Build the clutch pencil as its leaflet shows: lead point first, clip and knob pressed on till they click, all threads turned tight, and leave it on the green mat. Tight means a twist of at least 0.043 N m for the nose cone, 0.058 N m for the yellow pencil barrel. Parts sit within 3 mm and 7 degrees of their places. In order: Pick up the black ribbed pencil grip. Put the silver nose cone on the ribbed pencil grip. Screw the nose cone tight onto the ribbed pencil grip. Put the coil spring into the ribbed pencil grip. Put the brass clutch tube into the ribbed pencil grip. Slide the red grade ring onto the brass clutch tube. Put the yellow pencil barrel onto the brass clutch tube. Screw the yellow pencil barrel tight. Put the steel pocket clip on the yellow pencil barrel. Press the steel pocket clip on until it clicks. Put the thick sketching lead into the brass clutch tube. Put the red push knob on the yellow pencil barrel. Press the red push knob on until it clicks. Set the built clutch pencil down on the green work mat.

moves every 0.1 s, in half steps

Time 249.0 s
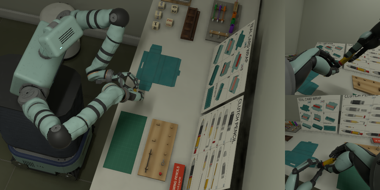C558 R502908507500570572591530471023t513522604i518558605m504557605e431863426 L501916517567538435427549453009t511472605i518450605m502450605e481858573

Ri500496500m500496500
Rt500503500i500496500m500496500
Rt500504500i500496500m500496500
Rt500504500i500496500m500495500
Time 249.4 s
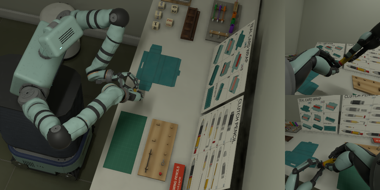C558 R502908507500569572591530471015t513526604i518553605m504553605e431863426 L501916517567538435427549453009t511472605i518451605m503450605e481858573

Rt500504500i500496500m500496500
Rt500501500i500496500m500495500
Rt500499500i500495500m500501500
Rt500505498i500499499m500499499
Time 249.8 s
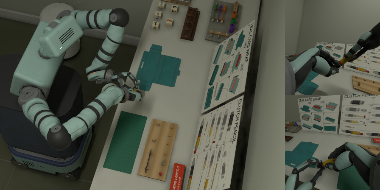C558 R502908507500569572591530471011t513526605i518550606m504550606e431863426 L501916517567538435427549453009t511473605i518451605m503450605e481858573

Rt501512496i499497498m500498498
Rt501514496i499496498m500496499
Rt501511497
Ri500494498
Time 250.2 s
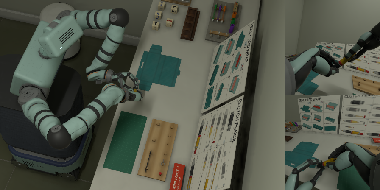C558 R502908507500569572591530471009t513529604i517550605m503551605e431863426 L501916517567538435427549453009t511472605i518451605m503450605e481858573

Rm500495498
Lt505475490m501511495
Lt503481493i500510496m501508496
Lt501493498i500504499m500503499
Lt499500500i500499500m500499500
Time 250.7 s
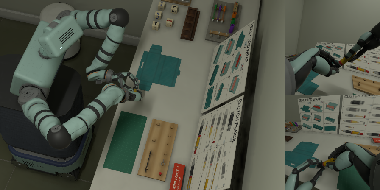C558 R502908507500569572591530471008t513529604i518550605m503550605e431863426 L501916517567538435427549453010t512473605i518450605m503450605e481858573

Lt499501500i499499500m500499500
Lt500501500i499498500m500498500
Lt500502500i500498500m500498500
Lt500505500i500494500m500494500
